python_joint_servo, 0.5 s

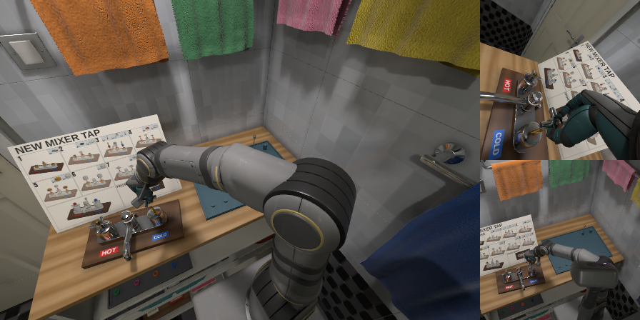R joints -95 -6 -65 114 1 32 -10, 426 222 159, 0 0 -100, 79 61 0, 9, tips 13 24 104, 13 53 105, 6 38 53. Torso joints 467. Base. Camera 13 122 623, 65 -32 -69, -45 -90 0
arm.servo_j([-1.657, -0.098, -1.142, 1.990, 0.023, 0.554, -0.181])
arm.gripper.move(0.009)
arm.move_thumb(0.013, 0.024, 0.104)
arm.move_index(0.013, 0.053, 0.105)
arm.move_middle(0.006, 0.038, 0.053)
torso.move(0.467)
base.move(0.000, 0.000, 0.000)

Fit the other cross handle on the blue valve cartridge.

arm.servo_j([-1.879, -0.027, -1.418, 2.058, 0.271, 0.468, -0.393])
arm.gripper.move(0.000)
arm.move_thumb(0.014, 0.034, 0.101)
arm.move_index(0.014, 0.043, 0.102)
